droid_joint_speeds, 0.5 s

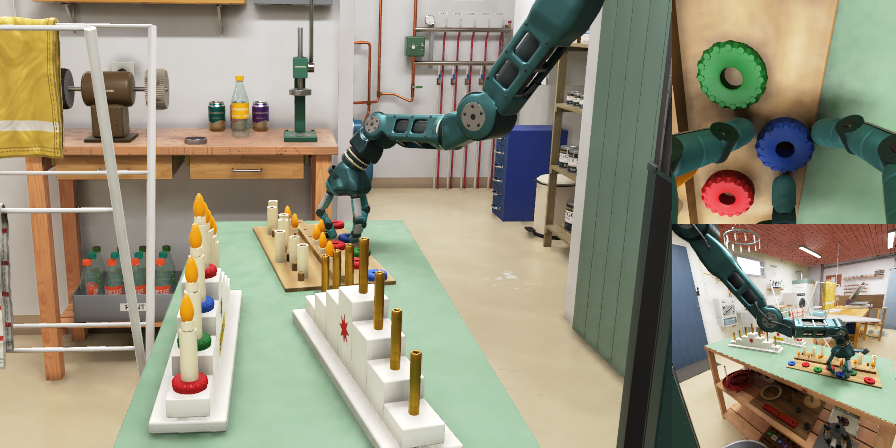R joints 37 29 57 26 -54 136, 509 -279 26, 0 0 -100, -100 6 0, 47, tips 0 -33 152, 27 16 151, -27 16 151. Torso joints 781. Base. Camera 343 1350 479, 11 -96 -25, -99 -12 1

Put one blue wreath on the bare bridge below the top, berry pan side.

[0.00, 0.02, -0.07, 0.02, 0.04, -0.03, 0.65, 0.000, -0.016, 0.009, 0.022, 0.013, 0.010, -0.022, 0.013, 0.010, 0.000, 0.000, 0.000, 0.000]
